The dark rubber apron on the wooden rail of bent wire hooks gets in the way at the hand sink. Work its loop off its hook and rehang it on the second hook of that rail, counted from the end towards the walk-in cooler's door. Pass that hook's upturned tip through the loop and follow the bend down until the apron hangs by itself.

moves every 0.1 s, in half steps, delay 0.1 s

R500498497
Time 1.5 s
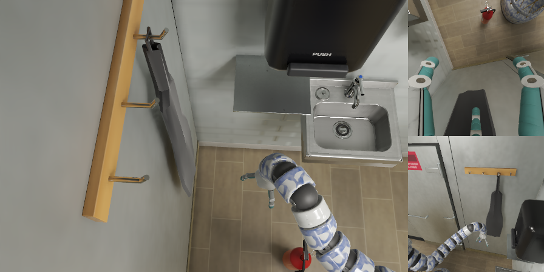C569 R542828327500600500427500432142t500418647i571541647m429541647e574766270

R494490498500500503500
R484480500504498508500
R471458505506496515500
R455436508510494523500
R442414512511492532500e488480493
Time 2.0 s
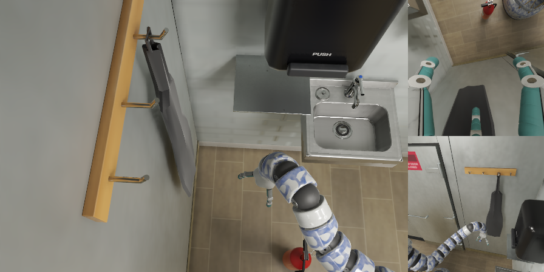C569 R539824328494600502428497431142t500418647i571541647m429541647e574764270

R430404513513490536500e485482496
R429394518514488540500e489482507
R431390519514488540500t500501500e497482510
R438382520516490541500e500480516
R441382517514490540500i499500500m501500500e507482521
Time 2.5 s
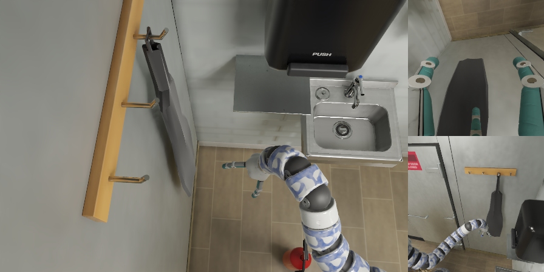C569 R523802332467594509436485424142t500419647i571541647m429541647e572760269

R448378520516490541500e514482527
R452378518513488541500t500501500e525484533
R461376520513488541500t500503501i497498501m503498501e533482536
R469374519513490541500t500507502i492495503m508495503e536480539
R475370518514490540500t500502500i497498501m503498501e538476538
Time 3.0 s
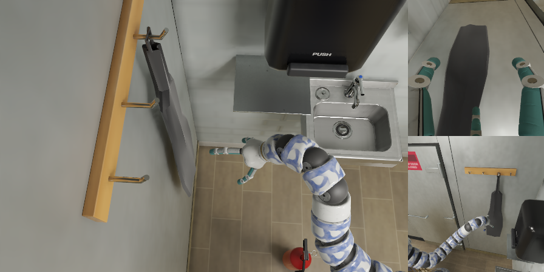C569 R512775337439578514449476418142t500421647i568540647m432540647e575755275

R481370518514490540500t500506501i492495502m508495502e541484545
R488368518513490538500t500500499i499500500m501500500e547482550
R492366519513490538500t500506502i492495502m508495502
R496368517513490538500t500499500i502501499m498501499
R499370517513490538500t500497498i506503497m494503497e555478557
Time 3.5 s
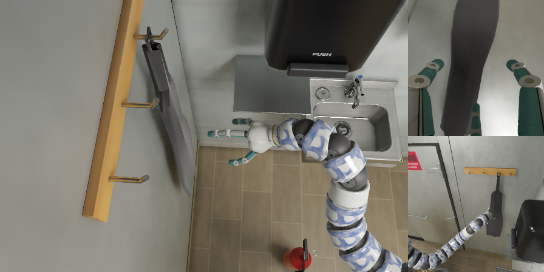C569 R508746342419557516463472411124t500428649i560535650m440535650e584750284

R498368519513490538500t500499498i504502498m496502498
R498368519511490537500t500499499i504502498m496502498
R499368520511490537500i500500499m500500499
R501370518511490537500t500500499i501501499m499501499
R498370519513492538500t500504501i498499501m502499501
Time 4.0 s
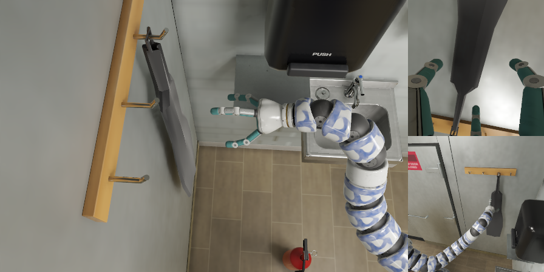C569 R507716347406531513478472406134t500425647i565537647m435537647e596742296

R491372521511492537500t500508501i493496502m507496502
R475380518511492534500t500502501i496498501m504498501
R452392518509492530500t500506501i491495502m509494502
R433414516507496523500t500511501i484491502m516491502
R416436515505498517500t500499500i500500499m500500499
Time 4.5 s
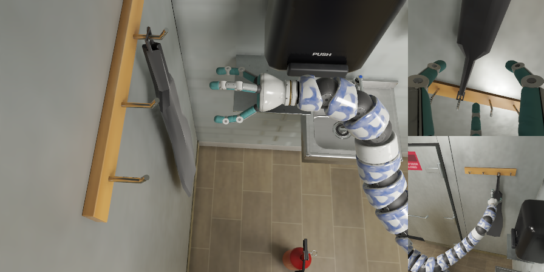C569 R501689351400507507491477403117t500433648i557533649m443533649e604730307

R418458509503500510500t500491498i509505497m491506497e465446518
R434476506i512507497m488507497e468460511
R458490502500502503500e478478505
Re487494500
hold
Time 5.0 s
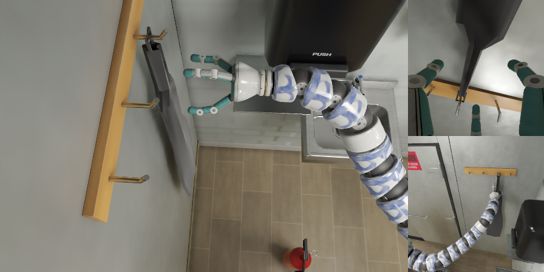C569 R486682354400500506494478403129t500427647i563536647m437536647e598719312

R498502496
hold
hold
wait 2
R499498492
hold
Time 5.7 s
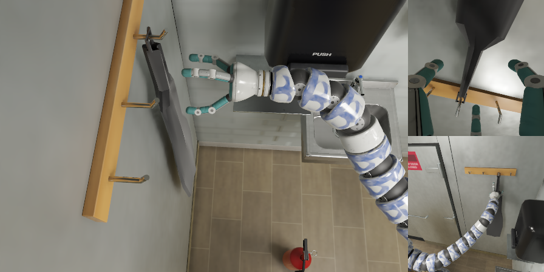C569 R486682354400500507493477403130t500427646i563537647m437536647e597719312

hold
hold
hold
R488498496
R474498497
R453498498
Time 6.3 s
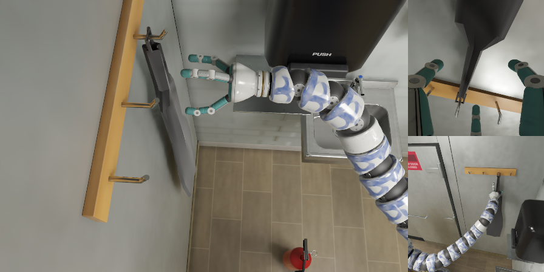C569 R485682353400500507493477403130t500427646i563537647m437536647e597719311

R439498500500502500500t500503500i499499500m501499500
R436496500t500502500
R443494501
R452496500t500505501i494497501m506497501
R462498500t500501500i499500500m501500500
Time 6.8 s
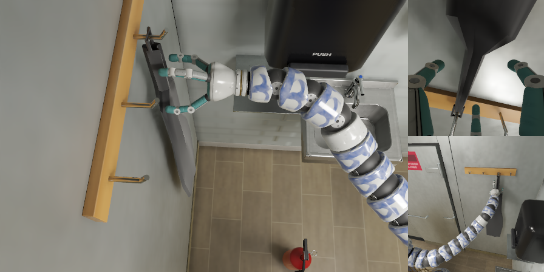C569 R472682354400500507493477403127t500429646i562536647m438536647e589714312

R475496496t500506501i491495501m509495501
Rt500499500i501501500m499501500
Rm498501499
Rt500503499i497498499m503498499
Rt500512499i492495499m509495499
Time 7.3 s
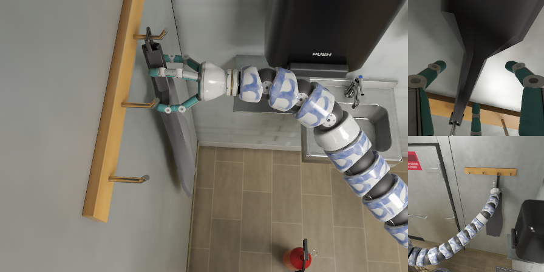C569 R468682355400500507493477403121t500431647i559534647m441534647e585712312

Rt500512500i492495499m510494500
Rt500498500i490494500m511494500
Ri490493500m499500500
Ri489493500m499500500
Ri490494500
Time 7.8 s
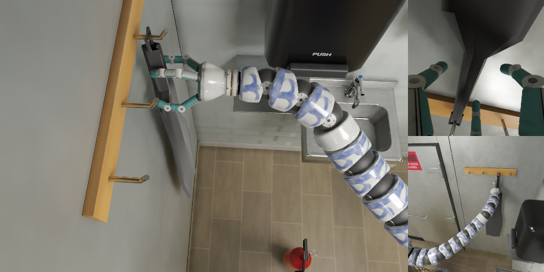C569 R468682355400500508493477403105t500433646i549528646m450529647e584712311

Ri489494500
Ri490494500
Ri490494500
Ri490494500
hold
Rt500513501i493496499m508495500
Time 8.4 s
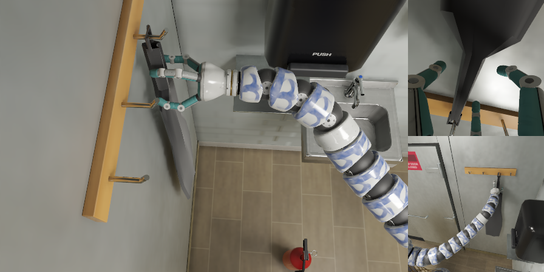C569 R468682355400500508493477403104t500432646i544526647m448530646e585712311

Rt500525500i480488495m522487498
Rt500534498i467480490m534481494
Rt500534497i465477488m531482493
Rt500536495i463474486m531480490
hold
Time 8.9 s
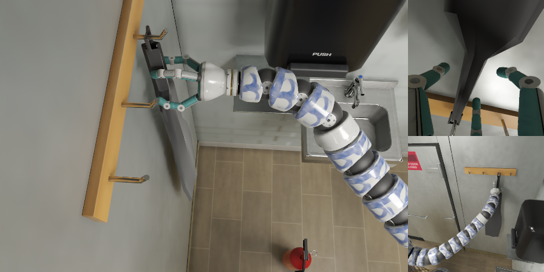C569 R468682355400500508493477403090t500439646i541527646m458526647e585712311

Ri465475486
Ri465475486m530480491
hold
hold
hold
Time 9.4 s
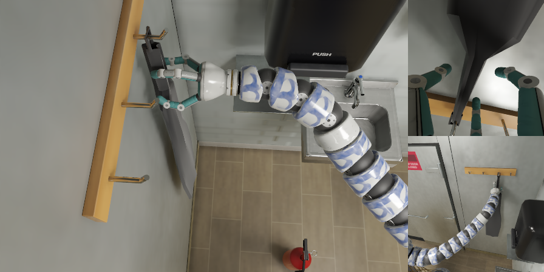C569 R468682355400500508493477403086t500442646i540525646m458524646e585712311

Rt500531496i465478486m531482490
hold
R499494494
hold
Rt500529496i465480487m532482490
R502496494
hold
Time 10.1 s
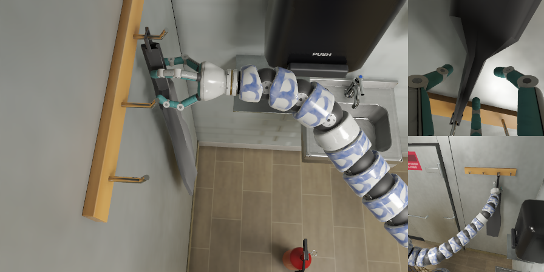C569 R468682355400500508493477403083t500445646i539523646m459524646e584712311

Ri465482487
R504494495501500498500
R511492493499500494500
R516488492500500490500
R522488492499500489500t500527496i464482487m533482490
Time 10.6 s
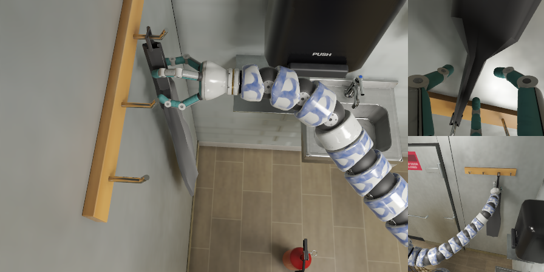C569 R469681355400502508492477403082t500446646i538523646m458524646e585711312

R525486492500500487500
R526488490500500487500
R529486492500500487500i464483487e511484509
R531486494500498487500
R531486494498500486500
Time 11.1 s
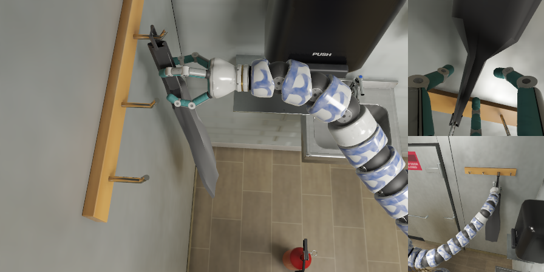C569 R475679354401511508490478403080t500446646i536523646m458524646e590705312

R532486492498500486500t500531494i464481485m537480487
R535482492500500487500
R532480492500498487500e506482512
R532482492
R531484494499500492500
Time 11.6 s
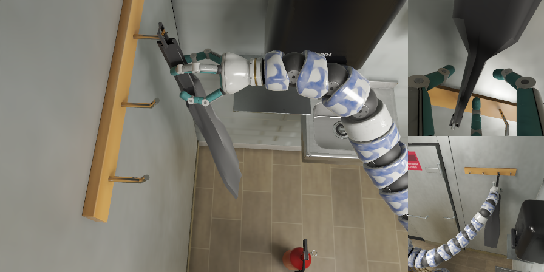C569 R482676353402520507488478403079t500447646i534524646m459525646e594700313

R537486492
R543488491
R547490483
R545492469
R532492447
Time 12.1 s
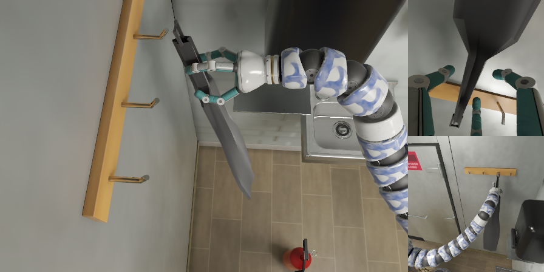C569 R491674352403522508487478403078t500448646i534524646m459525646e598702314

R511494419
R493496397i465482485e474532456
R483498389
R481496395
R480498407
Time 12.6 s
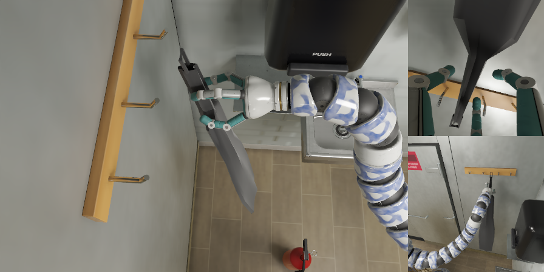C569 R493674335403522508487478403078t500448646i534524646m459525646e594711306

R479500424
R477498438
R484500459
hold
hold
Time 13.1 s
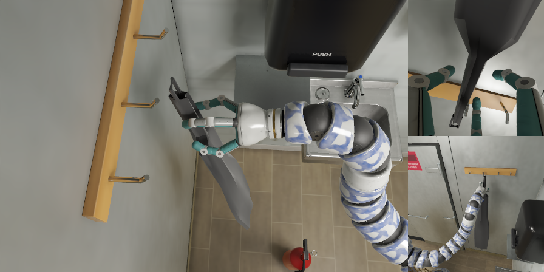C569 R489675322403522508487478403078t500448646i533524646m459525646e585716296

hold
Rm537480487
R499496492501498496500
R496496489
R492496484
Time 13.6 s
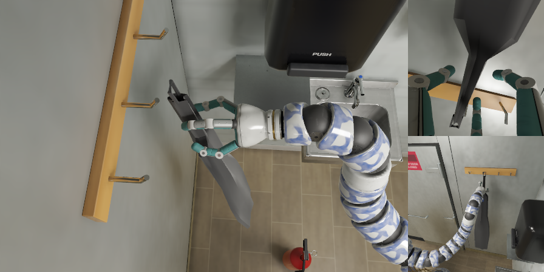C569 R489674321403522507488478403078t500448646i533524646m460526646e585715295

R487498477
R485498470
R482496471
R483496476
R483498486
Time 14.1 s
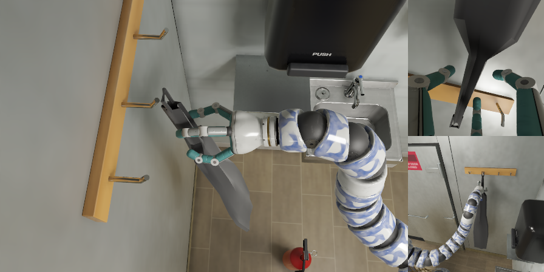C569 R486674317403523507488478403078t500448646i533525646m460526646e582715293

R483500492
R485500496
R487500494
R491502495
hold
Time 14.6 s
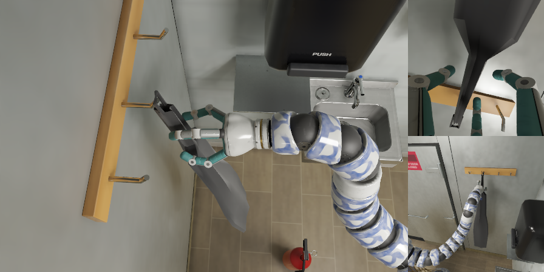C569 R483675316403523507488478403078t500448646i533525646m460526646e580715292

hold
R499498494
Rt500528494i466482485m537479486
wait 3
R499498494
hold
R499498494
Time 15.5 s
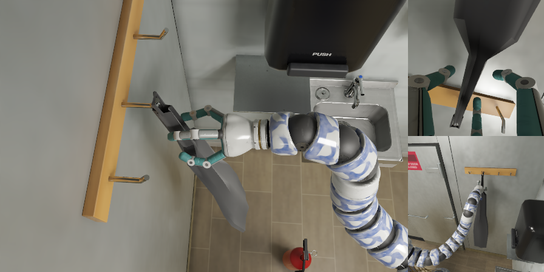C569 R482675316403523507488478403078t500449646i533525646m460526646e579716291

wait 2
R498496499i466483486m537478486
R494496501
R490498503
R486500499
R480506497500502500500
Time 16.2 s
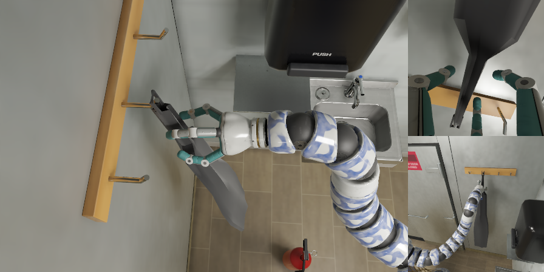C569 R481675317403523507488478403077t500449646i533525646m460526646e579715292

R475510496500502503500
R473514496501500506500
R474512497501500508500m537476485
R477510497503500510500
R478510495503500510500
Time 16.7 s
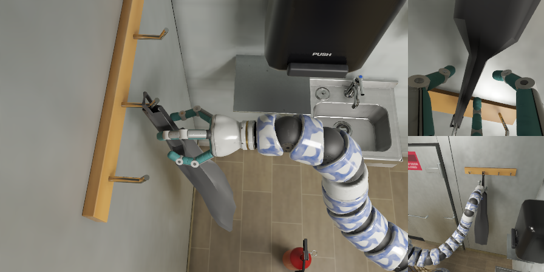C569 R475678318402518507489478403077t500449646i532525646m460526646e576719290

R478508495503500510500i468483487
R478508498501502511500
R478508498501502511500
R480512497500502510500
R481512495501500508500
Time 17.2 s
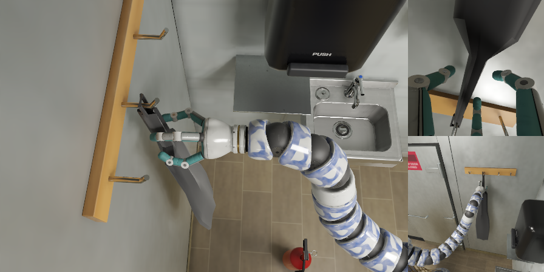C569 R471681318401510508490478403077t500449646i532525646m460526646e572726287

R485512496502500507500
R490506497t499527494i470483487
hold
R499498494500500500500
R499498494
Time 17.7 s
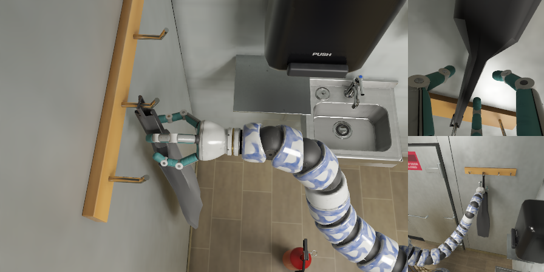C569 R468683318400506508491478403077t500449646i532525646m460526646e570730285

hold
R499500494500500500500t499521497i477486492m530482491
Rt500507500i492495499m511493499
Rt500499500i501501500m499500500
Rt500497500i502502500m498501500
Rt500496500i503502500m497502500
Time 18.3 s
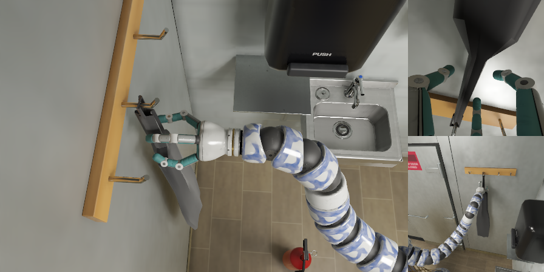C569 R468683318400505508491478403081t500447646i533526647m458527646e570731285

Rt500487500i521508499m489505500
Rt500486500i524509499m487505500
Rt500494500i516503499m491503500
Rt500503500i504499500m498500500
Rt500505500
